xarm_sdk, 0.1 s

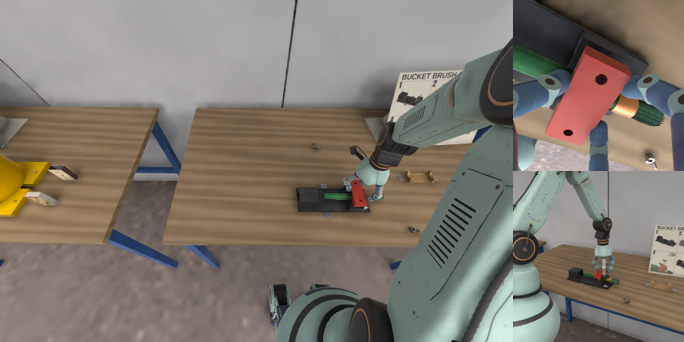R 375 -150 73, -2 -4 -100, -4 -100 4, 49, tips 0 -34 147, 22 16 147, -31 18 147. Base. Camera 42 210 698, 54 0 -84, 0 -100 0
arm.set_servo_cartesian([375.3, -149.9, 72.5, 177.9, 1.1, -2.5])
arm.set_gripper_position(293)
arm.move_thumb(0.0, -33.7, 147.0)
arm.move_index(22.0, 16.3, 146.7)
arm.move_middle(-31.4, 18.5, 147.4)
base.move(0.0, 0.0, 0.0)

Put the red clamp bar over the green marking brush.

arm.set_servo_cartesian([375.2, -149.9, 66.9, 177.9, 1.1, -2.5])
arm.set_gripper_position(204)
arm.move_thumb(0.0, -19.4, 143.1)
arm.move_index(19.9, 6.5, 144.6)
arm.move_middle(-28.1, 10.1, 145.9)
base.move(0.0, 0.1, 0.0)
